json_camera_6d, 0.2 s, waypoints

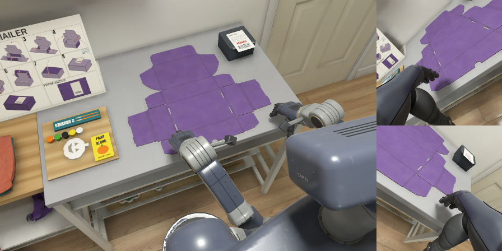R 323 5 1034, 2 56 83, -34 -78 53, 96, tips 15 -12 123, 21 106 124, 4 106 125, -13 107 122, -28 104 102. L 4 91 947, 2 56 83, 34 78 -53, 96, tips 15 12 123, 21 -106 124, 4 -106 125, -13 -107 122, -28 -104 102. Base. Camera 1715, -2 -56 -83
{"right": {"position": [0.323, 0.005, 1.034], "rotation": [-0.940, 0.293, -0.174, -0.340, -0.776, 0.531], "gripper": 0.096, "thumb": [0.015, -0.012, 0.123], "index": [0.021, 0.106, 0.124], "middle": [0.004, 0.106, 0.125], "ring": [-0.013, 0.107, 0.122], "little": [-0.028, 0.104, 0.102]}, "left": {"position": [0.004, 0.091, 0.947], "rotation": [0.940, -0.293, 0.175, 0.341, 0.776, -0.531], "gripper": 0.096, "thumb": [0.015, 0.012, 0.123], "index": [0.021, -0.106, 0.124], "middle": [0.004, -0.106, 0.125], "ring": [-0.013, -0.107, 0.122], "little": [-0.028, -0.104, 0.102]}, "base": [0.000, 0.000, 0.000]}

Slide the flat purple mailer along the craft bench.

{"right": {"position": [0.323, 0.009, 1.040], "rotation": [-0.940, 0.294, -0.174, -0.341, -0.777, 0.530], "gripper": 0.096, "thumb": [0.015, -0.012, 0.123], "index": [0.021, 0.106, 0.124], "middle": [0.004, 0.106, 0.125], "ring": [-0.013, 0.107, 0.122], "little": [-0.028, 0.104, 0.102]}, "left": {"position": [0.004, 0.095, 0.953], "rotation": [0.940, -0.294, 0.174, 0.341, 0.776, -0.530], "gripper": 0.096, "thumb": [0.015, 0.012, 0.123], "index": [0.021, -0.106, 0.124], "middle": [0.004, -0.106, 0.125], "ring": [-0.013, -0.107, 0.122], "little": [-0.028, -0.104, 0.102]}, "base": [0.000, 0.000, 0.000]}
